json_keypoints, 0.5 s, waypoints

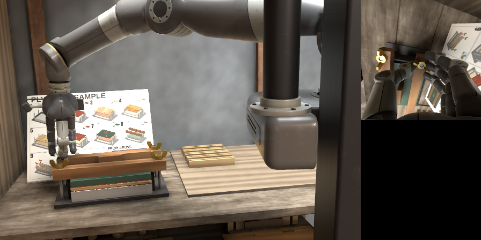R 435 691 950, 3 6 -100, 92 39 5, 24, tips 0 -23 174, 30 18 176, 0 24 178, -30 18 176. Base. Camera -627 273 1265, 98 6 -21, 5 -100 -3
{"arm": {"points": [430.7, 684.3, 1069.8, 414.6, 683.0, 948.9, 454.6, 699.8, 951.2], "thumb": [0.0, -22.9, 174.4], "index": [30.3, 18.2, 176.3], "middle": [0.0, 23.9, 177.6], "ring": [-30.3, 18.2, 176.3]}, "base": [0.0, 0.0, 0.000]}

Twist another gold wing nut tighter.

{"arm": {"points": [431.3, 686.2, 1071.7, 419.9, 690.9, 951.3, 452.1, 696.2, 952.8], "thumb": [0.0, -15.2, 172.8], "index": [30.3, 17.0, 176.3], "middle": [0.0, 19.1, 176.2], "ring": [-30.3, 16.2, 176.3]}, "base": [0.0, 0.0, -0.001]}
